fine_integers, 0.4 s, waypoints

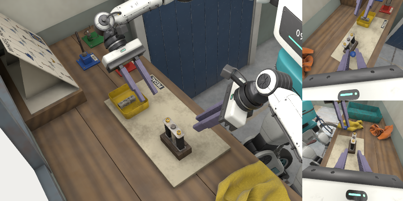R 554 -123 154, -25 75 -62, 95 33 0, 36. L 443 29 139, 55 -38 -74, -58 -82 0, 22. Camera 635 570 876, -8 -67 -73, -95 27 -14
55447,-12284,15430,-13462,-18917,-6610,3614,44311,2938,13854,26188,-8328,10090,2172

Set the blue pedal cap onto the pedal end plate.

55473,-12297,15424,-13464,-18915,-6609,3614,49287,1050,16058,26167,-8341,10094,39
